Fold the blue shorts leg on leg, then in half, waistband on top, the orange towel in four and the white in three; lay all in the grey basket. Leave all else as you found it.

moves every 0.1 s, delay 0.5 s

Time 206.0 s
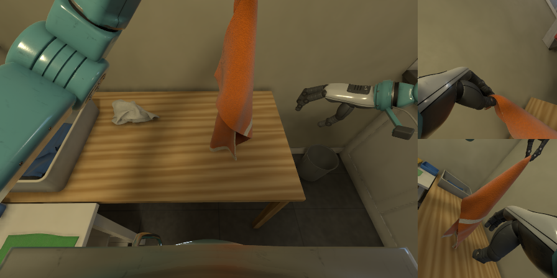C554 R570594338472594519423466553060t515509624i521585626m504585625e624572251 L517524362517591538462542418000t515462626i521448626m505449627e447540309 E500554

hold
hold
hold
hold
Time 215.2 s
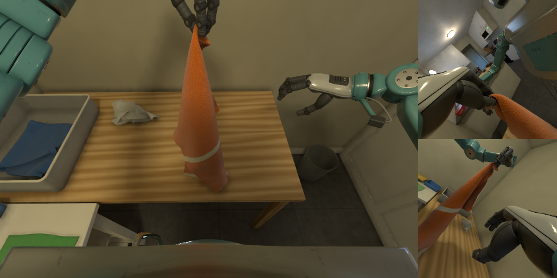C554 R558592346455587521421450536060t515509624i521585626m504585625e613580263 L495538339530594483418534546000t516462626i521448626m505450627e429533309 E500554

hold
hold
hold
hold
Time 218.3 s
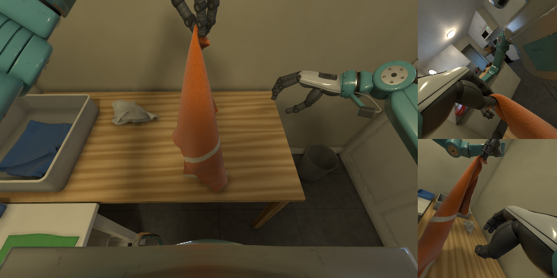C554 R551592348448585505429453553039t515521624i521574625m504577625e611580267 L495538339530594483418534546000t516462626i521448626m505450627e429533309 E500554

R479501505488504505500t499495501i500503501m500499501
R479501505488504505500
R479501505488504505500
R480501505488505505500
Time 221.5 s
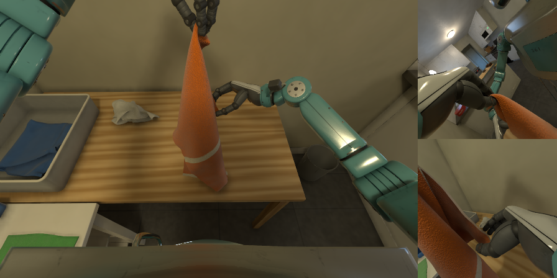C554 R504599350418547467462500593033t515523624i521571626m504571626e587588281 L495538339530594483418534546000t516462626i521448626m505450627e429533309 E500554

Rt500505500i500494500m500494500
Rt500505500i500494500m500494500
Rt500504500i500494500m500494500
Rt500504500i500494500m500494500
Rt500504500i500494499m500494499
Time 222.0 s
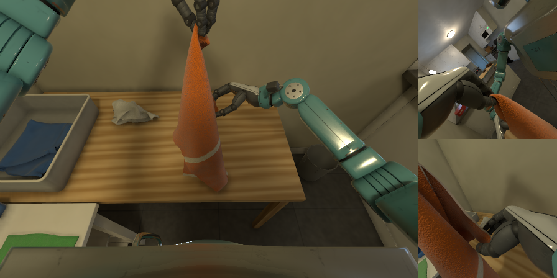C554 R503600349418547467462500593030t515524624i521569626m504569626e587589281 L495538339530594483418534546000t516462626i521448626m505450627e429533309 E500554

Rt500504500i500493499m500494499
Rt500504500i500494500m500494500
Rt500504500m500495500
Rt500505500i500495500m500495500
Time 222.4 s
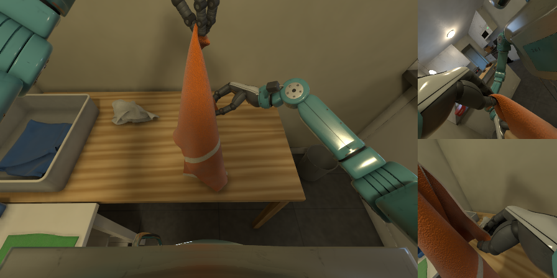C554 R503600349418547467462500593017t515530624i521561626m504562626e587589281 L495538339530594483418534546000t516462626i521448626m505450627e429533309 E500554

Rt500505500i500494499m500495500
Rt500505500i500494499m500495500
Rt500507500m500495500
Rt500509497i500494498m500497498
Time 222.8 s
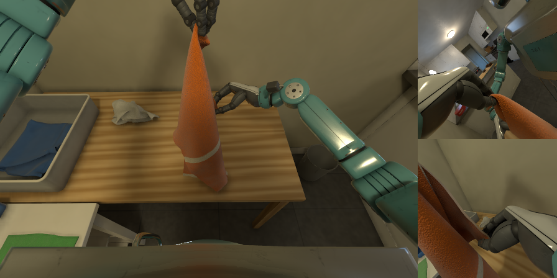C554 R503600349418547467462500593004t515535624i521554626m504554626e587589281 L495538339530594483418534546000t516462626i521448626m505450627e429533309 E500554

Rt501521492i498486494m501493496
Rt503532486i497479490m501489494
Rt503534485i498479490m501489494
Rm501489494
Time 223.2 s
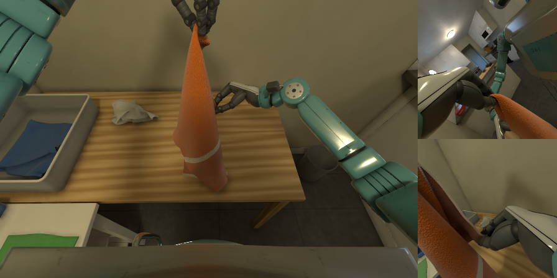C554 R503600349418547467462500593000t516535626i521552626m504550626e587589281 L495538339530594483418534546000t516462626i521448626m505450627e429533309 E500554

hold
hold
hold
hold
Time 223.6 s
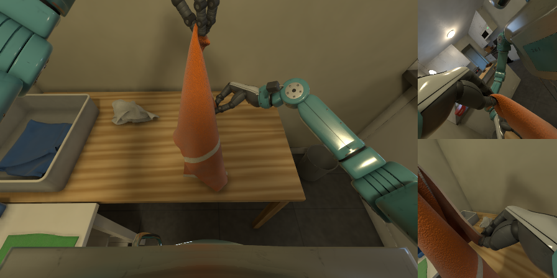C554 R503600349418547467462500593000t516536625i520550625m504548625e587589281 L495538339530594483418534546000t516462626i521448626m505450627e429533309 E500554

hold
hold
hold
hold
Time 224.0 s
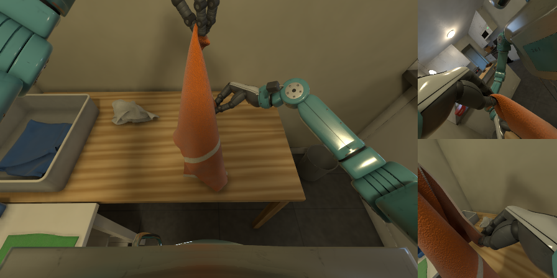C554 R503600349418547467462500593000t516537625i521550626m503547625e587589281 L495538339530594483418534546000t516462626i521448626m505450627e429533309 E500554

hold
R501498501503501498500 L498499501500495499500
R503495501506501495500 L496497501500489499500
R505493501507501494500 L493496502499486499500
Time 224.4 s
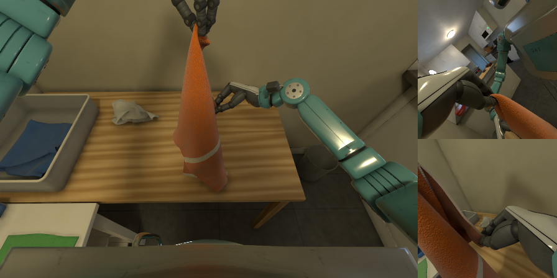C554 R503600349418547467462500593000t516537625i521550626m503547625e587589281 L495538339530594483418534546000t516462626i521448626m505450627e429533309 E500554

R507492502506502494500 L492496502499486499500
R508490503506502494500 L492496503500487499500e477504494
R509489503507501494500 L492496504500487499500e478501494
R509489502507501494500 L491496504500486499500
R510488502506501494500 L490496504500486499500
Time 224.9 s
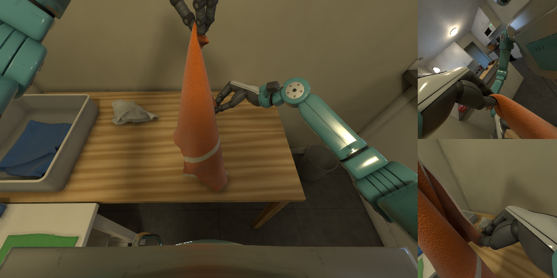C554 R503599350420551469463497593000t516537625i521550626m503547625e588588281 L494537339531594486415534540000t515462626i521448626m505449627e425534308 E500554

R510486501506502494500 L490497504500486499500
R510486501506502494500 L490497504499486499500
R510487501507501494500 L490497503499486499500
R510486501507501494500 L491498503500487499500
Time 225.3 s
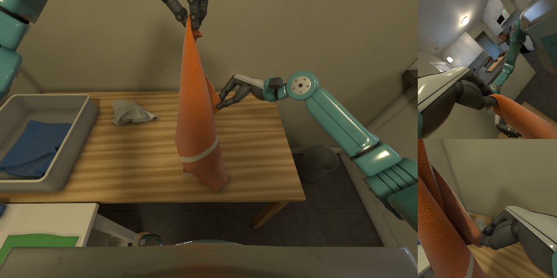C554 R507595351424560476465492593000t516537625i521550626m503547625e592585281 L491536341535593492409536523000t515462626i521448626m505449627e416536306 E500554

R509485500506502494500 L491499503501487499500
R509485499506503494500 L490500503501486499500
R510483498506504493500 L489500503500486498500
R511482498506504493500 L489500503500486498500
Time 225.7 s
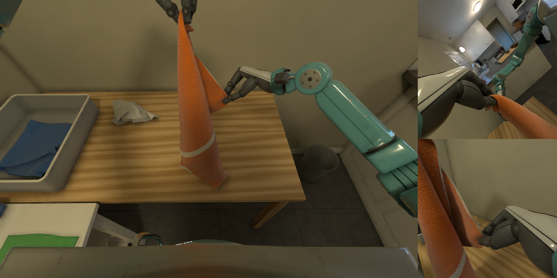C554 R511590352429569484466486593000t516537625i521550626m503547625e596582282 L487535343537593499407537503000t515462626i521448626m505449627e408537303 E500554

R511481499506504493500 L489500503501486498500
R511480499507504493500 L490500503501486499500e482496487
R510479499507504493500 L489500504501487499500
R510479499506503494500 L489499503501487499500
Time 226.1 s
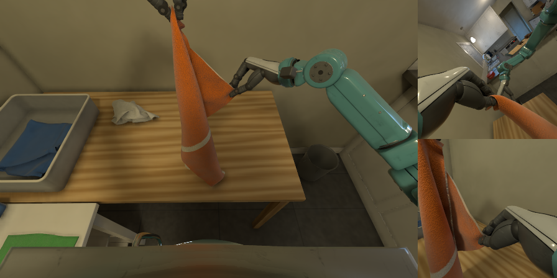C554 R516584352435576493467480592000t516537625i521550626m503547625e600578282 L483534344538592507409538485000t515462626i521448626m505449627e400538299 E500554

R509479499506503494500 L490500503500486498500
R508479499506504493500 L491500503500486498500
R506480498506504493500 L492500503501486499500
R505481499506504493500 L492500502501486499500
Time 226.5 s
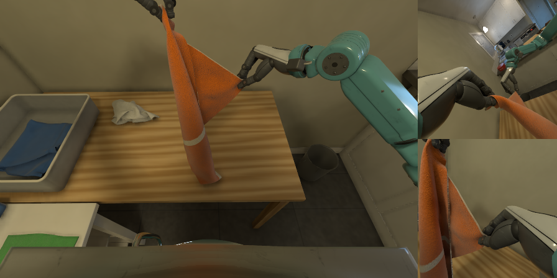C554 R521577352444582504471475592000t516537625i521550626m503547625e603574282 L479534346538591515415541467000t515462626i521448626m505449627e393538294 E500554

R503481499506504494500 L493500502501486499500
R502481498506504494500 L493501502501486499500
R502480498506505494500 L494503501501486499500
R502480498506505494500 L494505501501486499500
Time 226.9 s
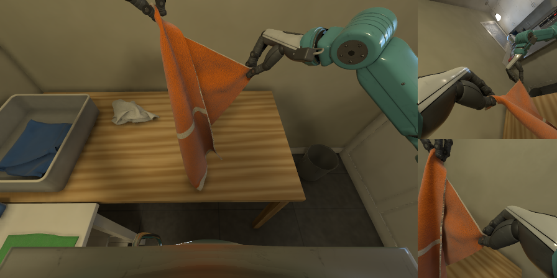C554 R525568352452587515473469591000t516538625i521550626m503547625e605569283 L474534348536590523424543451000t515462626i521448626m505449627e387537290 E500554

R501480498505505494500 L494507501501487499500
R501480498505505494500 L494508502501487500500
R501480498505505494500 L495508502502486500500
R501481498506505494500 L496508501502486499500
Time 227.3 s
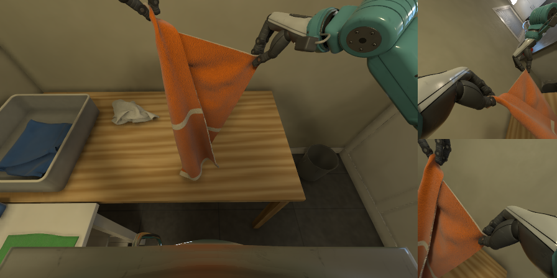C554 R527559352463589527475463590000t516538625i521550626m503547625e605564287 L471535349531589533438545436000t515462626i521448626m505449627e384536286 E500554

R501484498506505494500 L497508501501486499500
R500486497506505494500 L497507501501486499500
R499488498505504494500 L498506500501486500500
R500491499505504494500 L498505500501487500500
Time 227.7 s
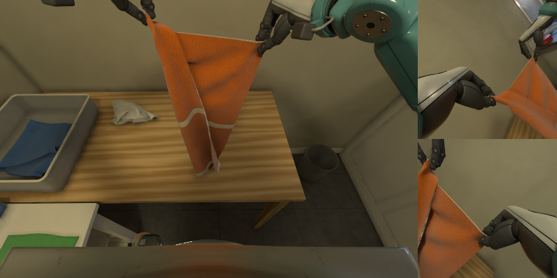C554 R528551352472589535478459588000t516538625i521550626m503547625e603560290 L468537350526589539450546427000t515462626i521448626m505449627e383537286 E500554

R500495499503503496500 L500502500501492500500
L500501500
hold
L499500500500500500500
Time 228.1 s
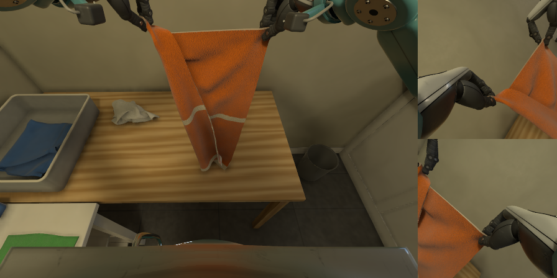C554 R529544351483588544481453586000t516538625i521550626m503547625e600555294 L467540351518587545467549419000t515462626i521448626m505449627e385538287 E500554

L500500500
hold
hold
hold
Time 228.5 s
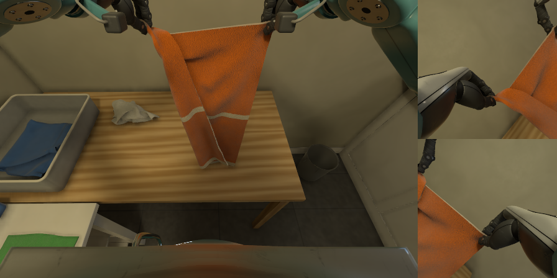C554 R529542351490587549482450585000t516538625i521550626m503547625e598553295 L466542351513587548477550416000t515462625i521448626m505449627e387538290 E500554

hold
hold
hold
hold
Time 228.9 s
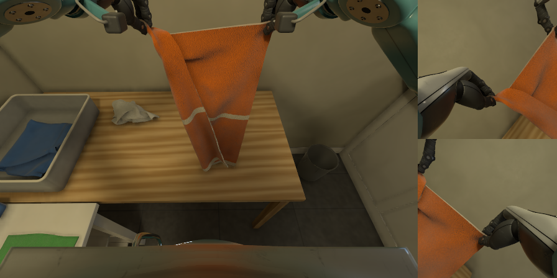C554 R529542351489587549482450585000t516538625i521550626m503547625e598553295 L466542351513587548478550416000t515462625i521448626m505449627e387538290 E500554

hold
hold
hold
hold
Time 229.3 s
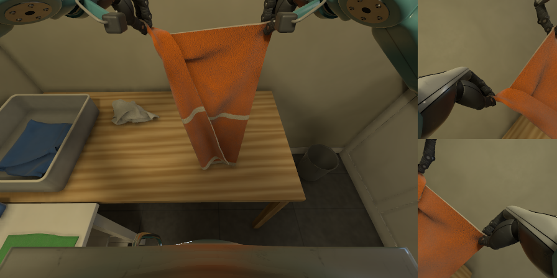C554 R529542351489587549482450585000t516538625i521550626m503547625e598553295 L466542351513587548477550416000t515462625i521448626m505449627e387538290 E500554

hold
hold
hold
hold
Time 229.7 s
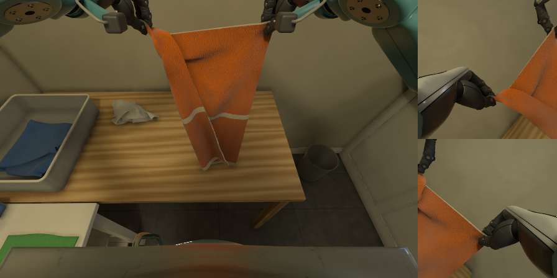C554 R529542351489587549482450585000t516538625i521550626m503547625e598553295 L466542351513587548477550416000t515462625i521448626m505449627e387538290 E500554

hold
hold
hold
hold
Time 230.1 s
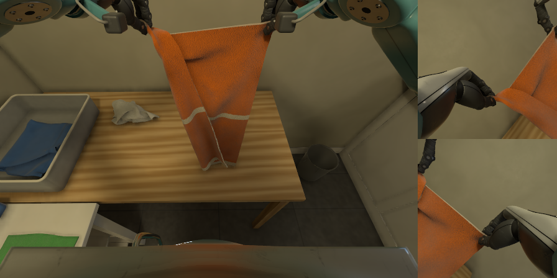C554 R529542351489587549482450585000t516538625i521550626m503547625e598553295 L466542351513587548477550416000t515462625i521448626m505449627e387538290 E500554

hold
R498502500497496499500 L500511504499507498500e490506491
R495504500493493498500e502494500 L501523508497514496500e484513485
R493506500491491498500 L501534510497517495500e485518483
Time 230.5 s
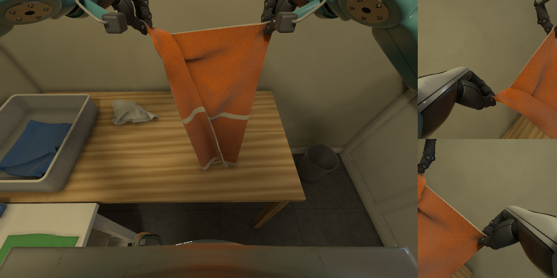C554 R529542351489587549482450585000t516538625i521550626m503547625e598553295 L466542351513587548477550416000t515462625i521448626m505449627e387538290 E500554

R492508499490491498500 L503538512497518494500
R491510499490491498500 L505543513497518494500
R490508499491491498500 L506544514497518494500
R490508499491491498500 L506545513497518494500
R491508499491491498500 L506544511497518494500
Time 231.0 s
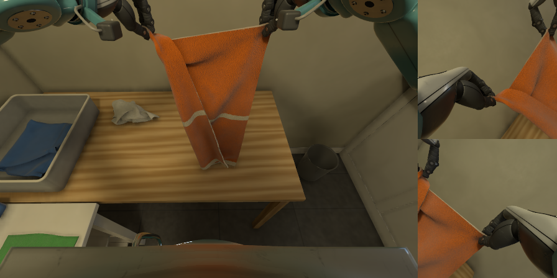C554 R528543351488589544477455586000t516538625i521550626m503547625e598552296 L467546352520587545471549418000t515462625i521448626m505449627e384541287 E500554

R492508499490491498500 L507540510497518495500
R493507499491491498500 L507534509497517495500
R494505499493493498500 L509529506498515496500
R494504498494495498500 L510526503499513498500
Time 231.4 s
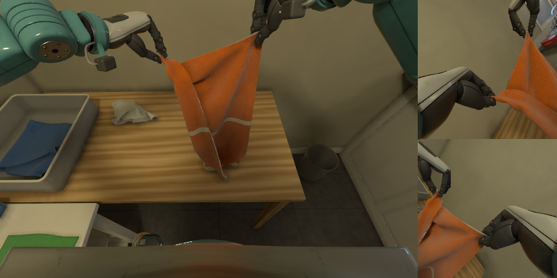C554 R524547350487595529464468588000t516538625i521550626m503547625e597551297 L469564357537587533454548426000t515462625i521448626m505449627e382549282 E500554

R494503498495495498500 L511525502499511499500
R495503498496495498500 L512525502499511499500
R495504498496495498500i497478489 L513524502499511499500
R495504498496495498500 L513523502499511499500
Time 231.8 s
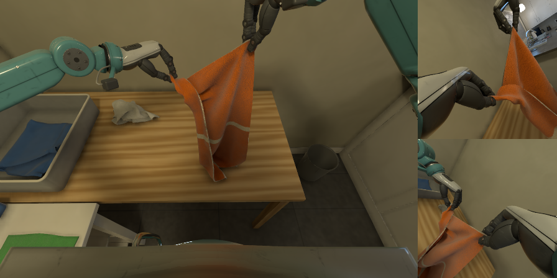C554 R520550349487598514452481585000t516538625i521550626m503546625e594550299 L473580361550585518440549437000t515462625i521448626m505449627e385555285 E500554

R495503499496495498500 L512522502498511500500
R496502499496495498500 L512520502498511500500
R497501499496496498500 L512517502499511499500
R497501499495496498500 L510514502499511499500
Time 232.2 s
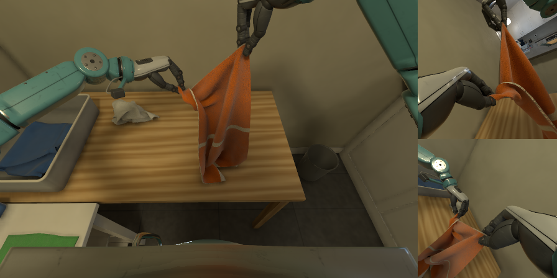C554 R518552347489599505444490582000t516538625i521551626m503546625e590549301 L478592362555583505430550448000t515462625i521448626m505449627e397567289 E500554

R497501499495495498500 L508511502499510500500
R498500499496495498500 L507508502499510500500
hold
hold
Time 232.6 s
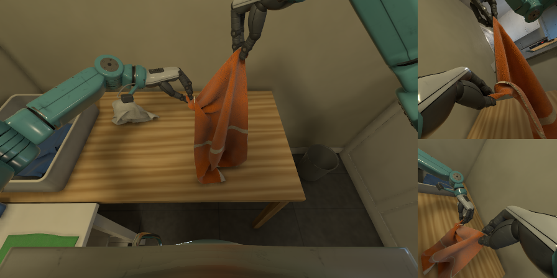C554 R516554347492600499438496579000t516538625i522551626m503546625e588548302 L483600362556582495424549457000t515462626i521448626m505450627e405570293 E500554

hold
L499501500500500500500
L500501500
hold
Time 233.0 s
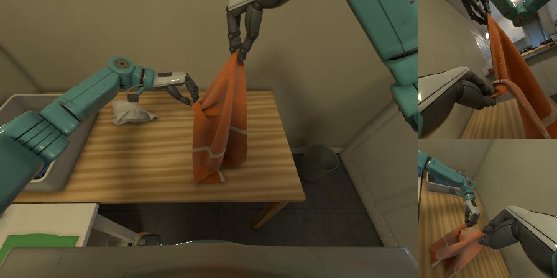C554 R515554346495600492433503575000t516538625i522551626m503546625e585547303 L487605362556581485419550469000t515462626i521448626m505450627e418570298 E500554

hold
hold
hold
hold
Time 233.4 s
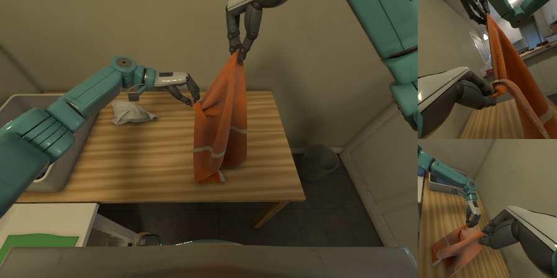C554 R515554346496600492433503574000t516538625i522551626m503546625e585547303 L487605363556581484419550470000t515462626i521448626m505450627e419570299 E500554

hold
hold
hold
hold
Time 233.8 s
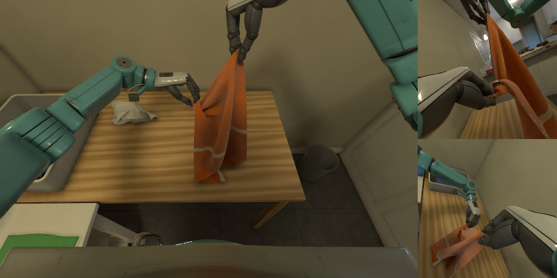C554 R515554346496600492433503574000t516538625i522551626m503546625e585547303 L487605362556581484419550470000t515462626i521448626m505450627e419570299 E500554

hold
hold
hold
hold
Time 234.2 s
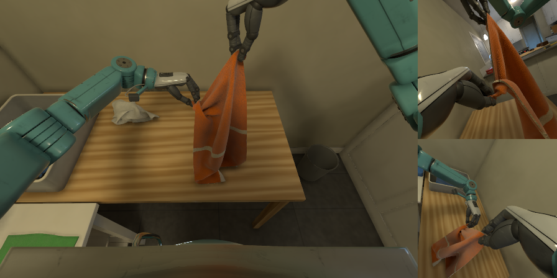C554 R515554346496600492433503574000t516538625i522551626m503546625e585547303 L487605362556581484419550470000t515462626i521448626m505450627e419570299 E500554

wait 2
Lt502475489i499512493m500507495
L499501500t501498497i500492500m499489500
Lt500519500i500481500m499477499
Lt499524500i499478500m500480500
Lt499523500i499480499m500487499
Lt500510499i499490499m500491499
Li500497500
Li500501500m500496500
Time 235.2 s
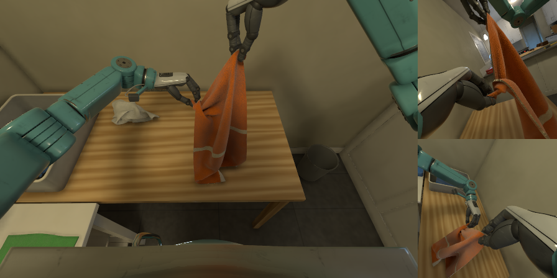C554 R515554346496600492433503574000t516538625i522551626m503546625e585547303 L487606362556581484419550470002t516461624i522443626m504445626e419570299 E500554

hold
hold
hold
L499500500
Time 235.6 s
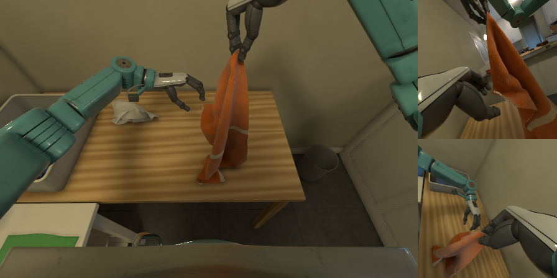C554 R515554346496600492433503574000t516538625i522551626m503546625e585547303 L487606362556581484419550470045t515484624i521422625m504425625e419570299 E500554

L497500500
L496500500
L493499499501499501500
L490499498502498502500
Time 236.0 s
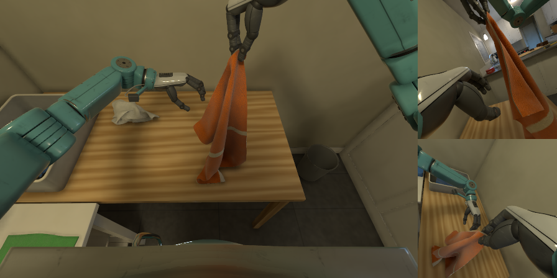C554 R515554346496600492433503574000t516538625i522551626m503546625e585547303 L487606362556581484419550470046t515484624i521423625m504423625e419570299 E500554

L483498497502497503500e477498492
L476497497502496503500e473497490
L469496497502496503500e471497488
L466497495502496503500e471497486
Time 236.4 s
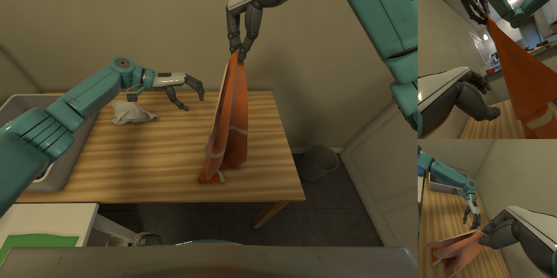C554 R515554346496600492433503574000t516538625i522551626m503546625e585547303 L486606362556582485419550470046t515484624i521423625m504423625e419570299 E500554

L464496495503496503500
L463495495503496503500
L464496495502496503500
L466496496502497503500
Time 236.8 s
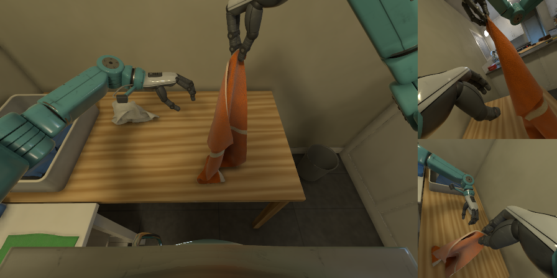C554 R515554346496600492433503574000t516538625i522551626m503546625e585547303 L477605362553584490418547468046t515484624i521423625m504423625e410569296 E500554

L471497496502497503500
L476497497502497503500
L485498498502497502500
hold
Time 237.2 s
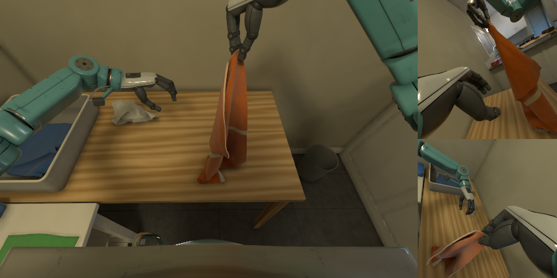C554 R515554346496600492433503574000t516538625i522551626m503546625e585547303 L462603360549587496418545464046t515484624i521423625m504423625e398568290 E500554

hold
hold
L500500500
hold
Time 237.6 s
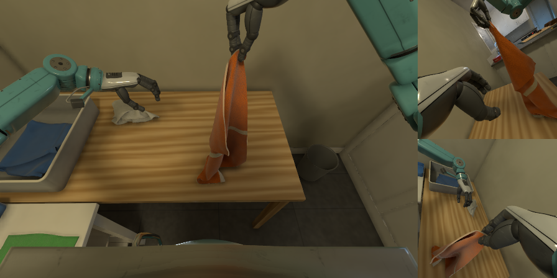C554 R515554346496600492433503574000t516538625i522551626m503546625e585547303 L450602359546589502418543462046t515484624i521423625m504423625e390567284 E500554

hold
hold
hold
hold
hold
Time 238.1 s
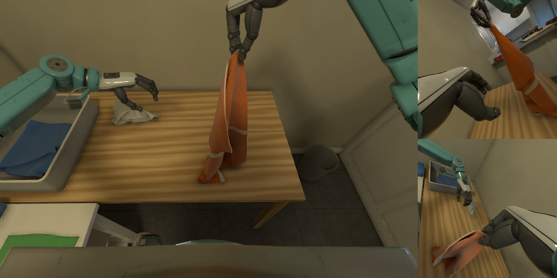C554 R515554346496600492433503574000t516538625i522551626m503546625e585547303 L450602359545589502418543461046t515484624i521423625m504423625e389566283 E500554

hold
hold
hold
hold
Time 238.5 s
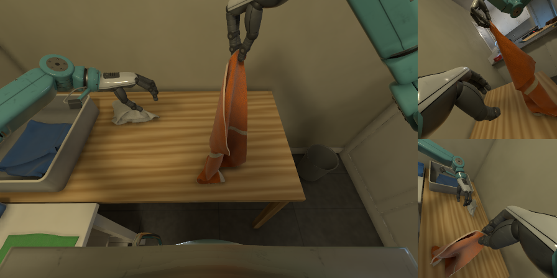C554 R515554346496600492433503574000t516538625i522551626m503546625e585547303 L450602359545589502418543461046t515484624i521423625m504423625e389566283 E500554

hold
hold
hold
hold
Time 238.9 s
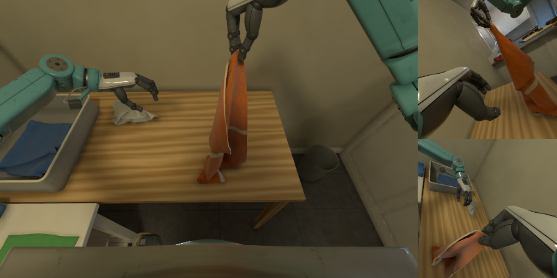C554 R515554346496600492433503574000t516538625i522551626m503546625e585547303 L450602359545589502418543461046t515484624i521423625m504423625e389566283 E500554

hold
hold
hold
hold
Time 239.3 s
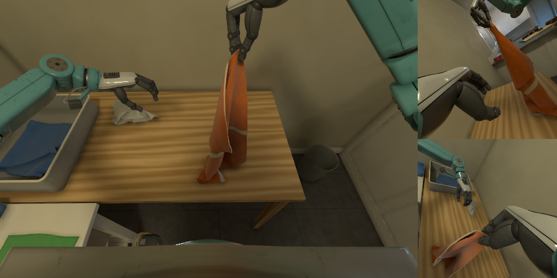C554 R515554346496600492433503574000t516538625i522551626m503546625e585547303 L450602359545589502418543461046t515484624i521423625m504423625e389566283 E500554

R501499501500506500500 L501500499497495498500t500498500i500501500m500502500
R503499502501511500500 L503500497495490497500m500501500e490499490
R504498502501514500500 L504500496495487496500t500492499i500505499m500503499
R504498502501514500500 L506500495495487495500t500498500i500502500m500502500
R505498503501514500500 L507501495495487495500t500496500i500502500
R506497504502514500500 L507501495494487495500t501487498i500508499m500505499
